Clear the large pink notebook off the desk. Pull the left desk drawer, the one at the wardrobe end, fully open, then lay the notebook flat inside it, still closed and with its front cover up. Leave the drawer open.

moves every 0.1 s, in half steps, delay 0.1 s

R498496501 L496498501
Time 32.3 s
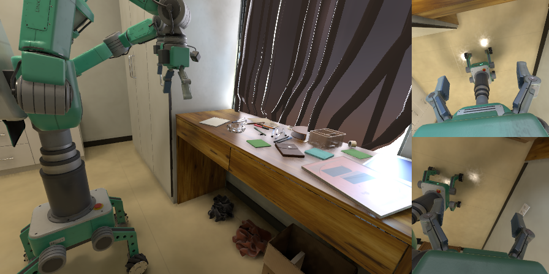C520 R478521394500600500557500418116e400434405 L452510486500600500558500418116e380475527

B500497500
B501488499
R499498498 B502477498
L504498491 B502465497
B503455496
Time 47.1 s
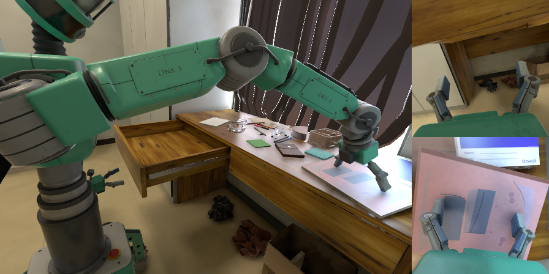C520 R619571371545588514530500404116e514496354 L399632458584486553553500415115e327590492

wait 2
R498506500
R496516499
R487520495
R473522490
R462522486 L500498500
R459522483
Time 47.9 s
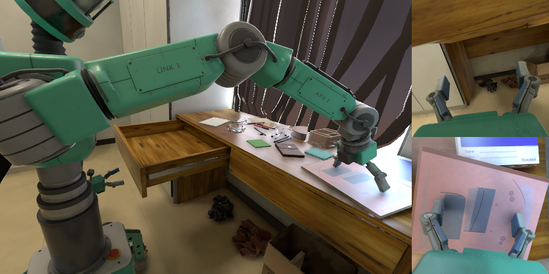C520 R616572371546587514530500404116e513491354 L398632458584486553553500415115e327590492

R459522483
R459522483
R461520482
R464510484
R461510484
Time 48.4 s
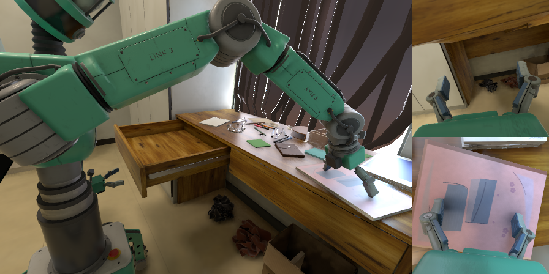C520 R606574367546588514530500404116e509481353 L398632458584486553553500415115e327590492

R461510484e488478500
R461512484
R461512484
R461512484
R462514484
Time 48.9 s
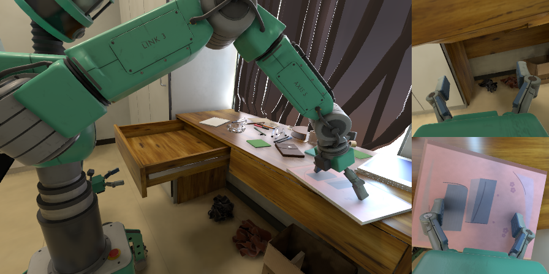C520 R597574364546588514529500404116e505473350 L398632458584486553553500415115e327590492

R474514488
hold
hold
R495484497500502502490
R490458498502504500490
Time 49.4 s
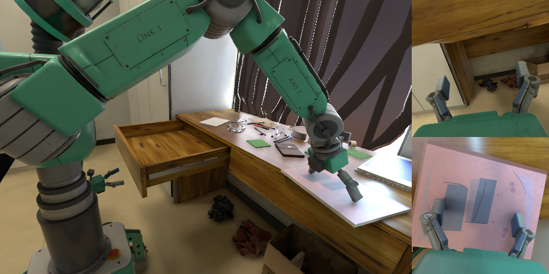C520 R593573363545588514529500404116e503470350 L399632458584486553553500415115e327590492

R485452495505514495460
R473468490508524491460
R469484490511528488460
R468490487513532486469
R464492484513534486500
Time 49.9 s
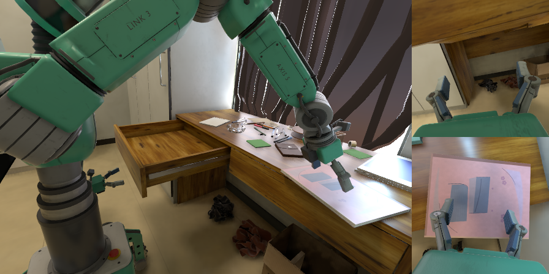C520 R587566361554584511511506401076e496461348 L399632458584486553553500415115e327590492

R464492486513534488500
R466494487513532488500
R466494487513532486500
R464494484513532486500
R464492484513534488500e496490481
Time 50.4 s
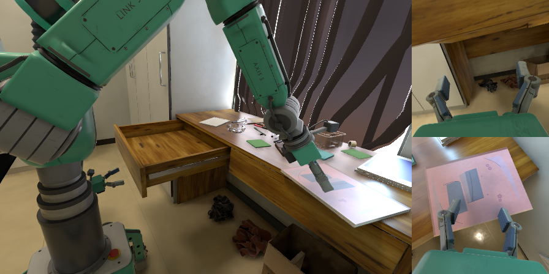C520 R578565358566575502481519404075e493455341 L399632458584486553553500415115e327590492

R466492487513534488500
R466494487511532488500
R470498488513530486500
R475500491516528483500
R483506492521522480500
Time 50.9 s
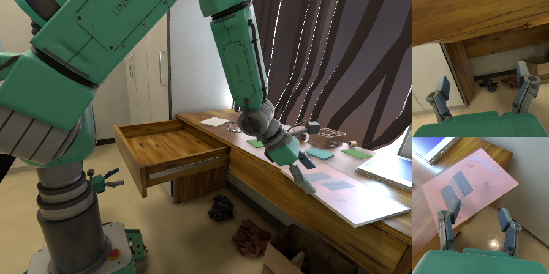C520 R569564355573567489457534417075e493454337 L398632458584486553553500415115e327590492

R493512494525516479500
R497516495525514477500
R498516498526514475500
R498514500526514475500
R496514497526514475500
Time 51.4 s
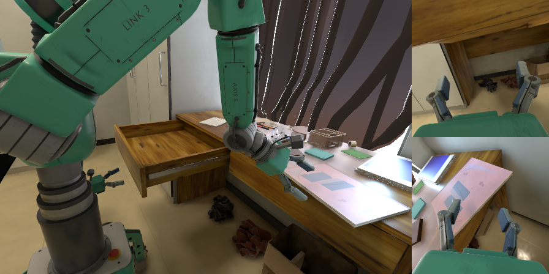C520 R567568354586550490455563437075e504463330 L399632458584486553553500415115e327590492

R497514495526514475500
R497514495526514475500
R496514497523514476500
R496514497523514476500
R496514497526514475500
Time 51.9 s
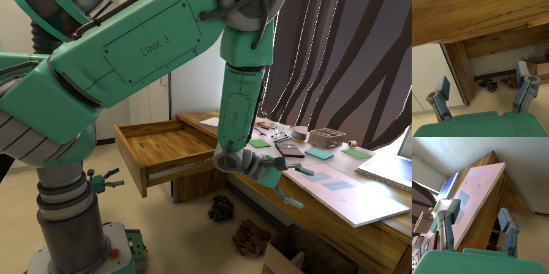C520 R567573353594532487465585460075e513475331 L399632458584486553553500415115e327590492

R496514497526512475500
R498512498523508476500
R502508498523500480500
R508502502522486484500
R513498505519474488500
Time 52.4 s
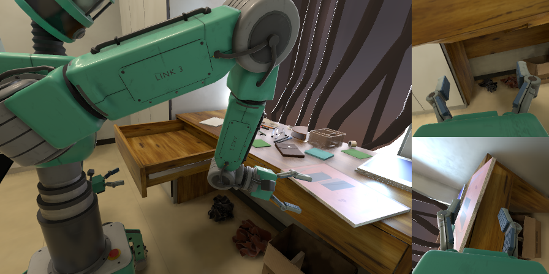C520 R567576353598516491483597482075e518487331 L399632458584486553553500415115e327590492

R515498507519470490500
R515498507517468489500
R515496505517468487500
R515496505517468489500
R519496508514474491500
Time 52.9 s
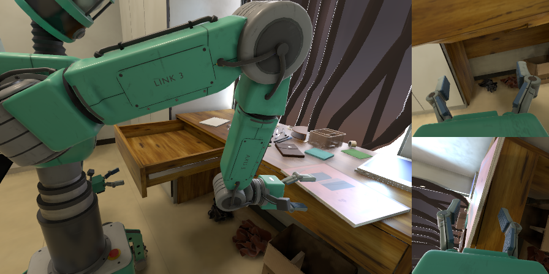C520 R571576355598506518496600494075e520491324 L399632458584486553553500415115e327590492

R525496509511482494500
R532496511505490497500
R536496512
R523496509
hold
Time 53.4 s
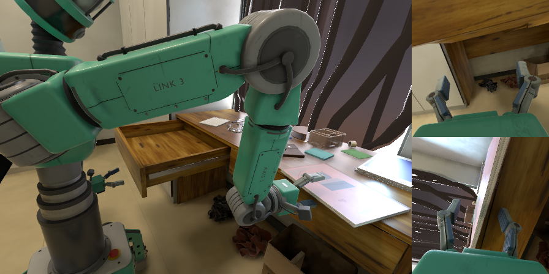C520 R580576358595500530500600500075e521493323 L399632458584486553553500415115e327590492

R498496500
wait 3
R498496500502500500460
R498496500502500500460
R498496500500500500460
R498496500500500498460
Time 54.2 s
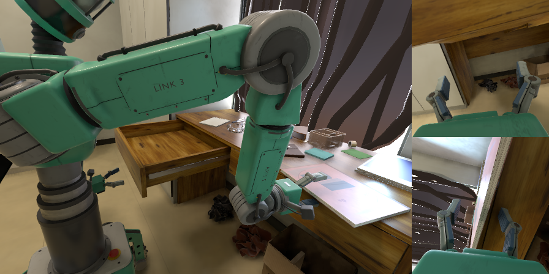C520 R580575358595500530499600500055e521493323 L399632458584486553553500415115e327590492

R498498500500500498460
R498498498500500500466
hold
hold
R498486500
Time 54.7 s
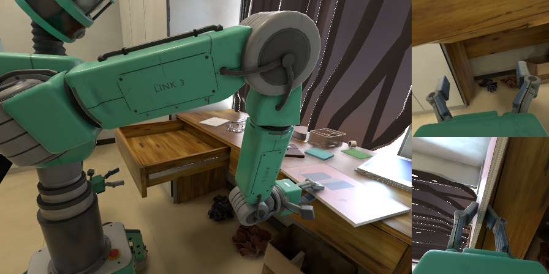C520 R580576358595500530500600500011e521493323 L399632458584486553553500415115e327590492

R498470500e491476502
R494456501
R483450505
R474448505500500498500
R466446507
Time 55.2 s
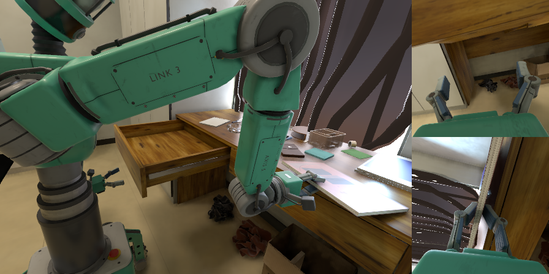C520 R578567358595501530499600500011e517483322 L399632458584486553553500415115e327590492

R470456506
R485476503
R496492501
hold
hold
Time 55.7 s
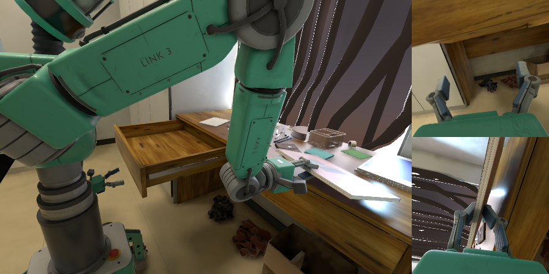C520 R573561359595501530499600500011e515479321 L399632458584486553553500415115e327590492

hold
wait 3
R459492528500492498500
R421490555500484498500e495494536
R406486566501482496500e495496546
R408488567501480496500e495498544
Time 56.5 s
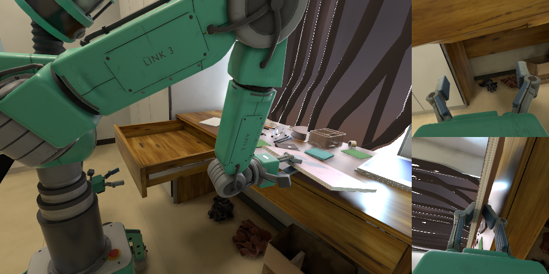C520 R560560369592500539500600500011e514477327 L399632458584486553553500415115e327590492

R411490565500478498500e493500545
R411492565500478498500e492500549
R413492566500474500500
R416496568498470500500
R423496568498468500500
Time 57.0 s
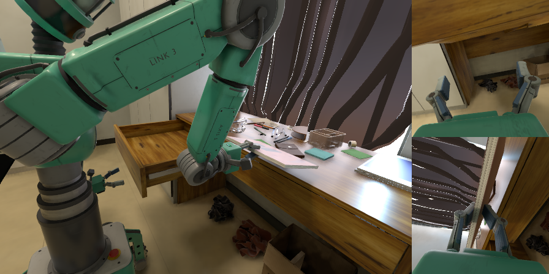C520 R537559387581501559499600499011e511477339 L399632458584486553553500415115e327590492

R426498568498464500500
R426500568498462500500e482494547
R426502568496462501500e476492548
R429500567496464501500e475492544
R429500567498464500500e477492542
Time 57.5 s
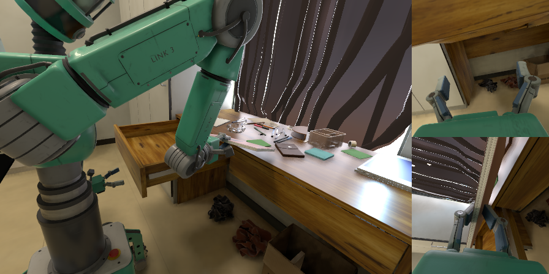C520 R517560406556505582499600495011e506475351 L399632458584486553553500415115e327590492

R429500567498462500500e478494538
R429500565496462501500e474492535
R429500565498462502500e474492535
R429500565498464502500e474496535
R429500565498464502500e473496533
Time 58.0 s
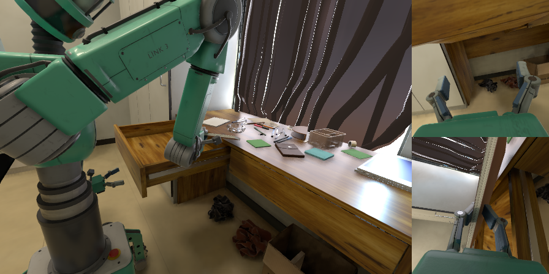C520 R497561425524509597500600491011e499473361 L398632458584486553553500415115e327590492

R429500565496462501500e473496531
R429500565498462502500e475498532
R429500565496464501500e475502532
R429506567496464501500e475506534
R433510568494464501500e479514534
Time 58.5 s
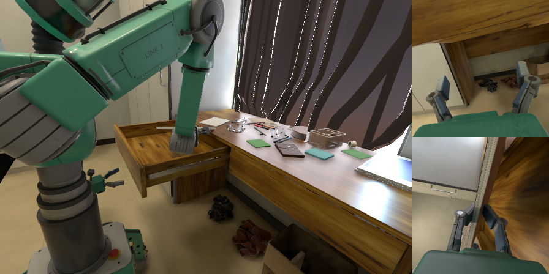C520 R478562444490513599503599487011e491473371 L398632458584486553553500415115e327590492

R436518572492466500500e499526524
R441522576490470498500e503536525
R443530578491472496500e509548526
R442534580489474496500e515560526
R450538575489476496500e522570521
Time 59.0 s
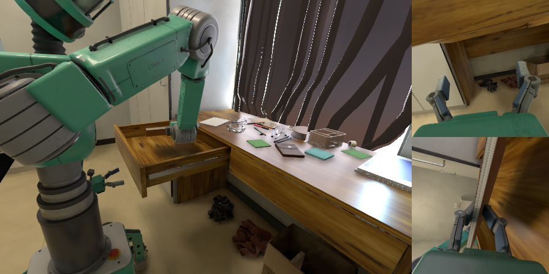C520 R461571466461524589510597478011e492483378 L398632458584486553553500415115e327590492

R455540568489478496500e518572522
R464542554489484494500e512568521
R476544538489488494500e502556521
R490544518487494493500e503546515
R500546502486498491500e507538508
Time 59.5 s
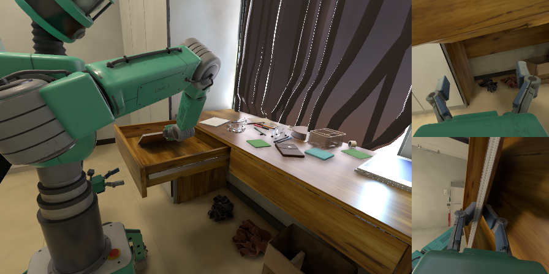C520 R452585480450538578520592468011e494500383 L398632458584486553553500415115e327590492

R506544489486500489500e503524505
R507540485486502491500e502514502
R504522489491502494500e502510502
R501506494496500497500
hold
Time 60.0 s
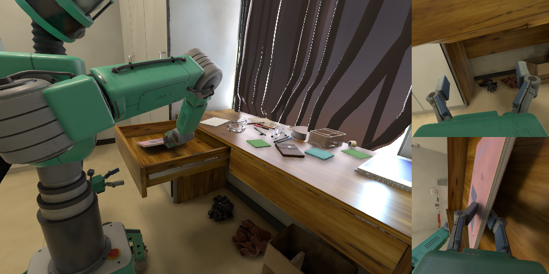C520 R454592478453547575525589461011e495504383 L398632458584486553553500415115e327590492

hold
R500496498498500500500
hold
R499500496496500499527
R501506494491500496500e495496503
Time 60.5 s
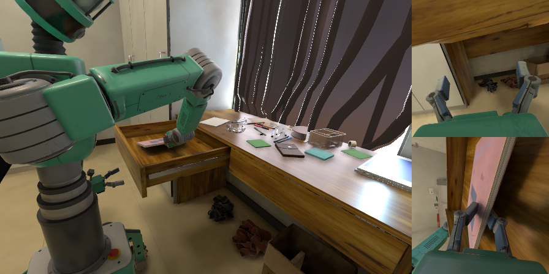C520 R454593478453548574525588459011e495503384 L398632458584486553553500415115e327590492

R504508491486500491500e498496502
R507510487484500488500e493488503
R508510481486500491500e487480505
R509510477488500491500e482476508
R514506472489500494500e489478502
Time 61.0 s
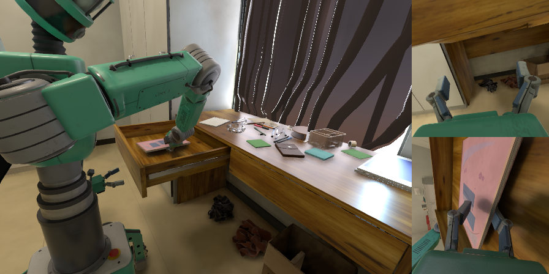C520 R456596475458561567532579449038e493499384 L398632458584486553553500415115e327590492

R517500467e506486489
R519496465
R520496463
R520494463
R520490461
